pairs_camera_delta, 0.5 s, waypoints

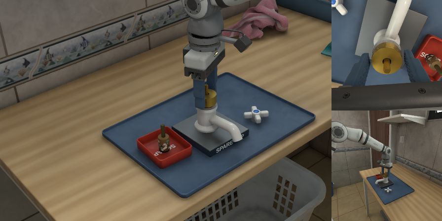R 88 -33 1140, 6 84 54, -45 51 -73, 53. Camera 698, -6 -84 -54

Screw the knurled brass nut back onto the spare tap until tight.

position x=+0 y=+0 z=-1 rotation rx=-3.6 ry=-52.5 rz=-34.1
